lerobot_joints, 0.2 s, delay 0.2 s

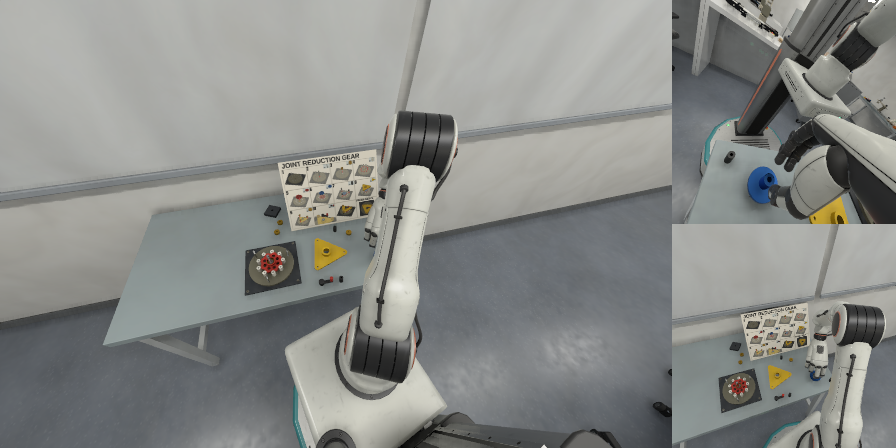R joints 40 32 104 -149 -100 31, 350 -264 88, -3 3 -100, -76 65 4, 33, tips 21 39 177, 33 94 178, 9 93 178, -15 57 94, -30 55 85. Torso joints 542. Camera 9 119 804, 56 -30 -77, -47 -88 0
{"j1.pos": 39.6, "j2.pos": 32.1, "j3.pos": 103.8, "j4.pos": -148.6, "j5.pos": -100.2, "j6.pos": 31.3, "grip.pos": 24, "thumb_x.pos": 21.4, "thumb_y.pos": 39.0, "thumb_z.pos": 176.7, "index_x.pos": 33.4, "index_y.pos": 93.6, "index_z.pos": 178.1, "middle_x.pos": 8.8, "middle_y.pos": 93.2, "middle_z.pos": 177.8, "ring_x.pos": -14.6, "ring_y.pos": 57.3, "ring_z.pos": 93.9, "little_x.pos": -30.1, "little_y.pos": 55.2, "little_z.pos": 84.8, "t1.pos": 542.1}

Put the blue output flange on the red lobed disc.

{"j1.pos": 39.9, "j2.pos": 34.6, "j3.pos": 103.2, "j4.pos": -149.6, "j5.pos": -98.7, "j6.pos": 30.5, "grip.pos": 24, "thumb_x.pos": 21.4, "thumb_y.pos": 39.0, "thumb_z.pos": 176.8, "index_x.pos": 33.5, "index_y.pos": 93.1, "index_z.pos": 178.1, "middle_x.pos": 8.8, "middle_y.pos": 93.1, "middle_z.pos": 177.8, "ring_x.pos": -14.8, "ring_y.pos": 57.3, "ring_z.pos": 93.9, "little_x.pos": -29.4, "little_y.pos": 55.3, "little_z.pos": 84.7, "t1.pos": 542.1}
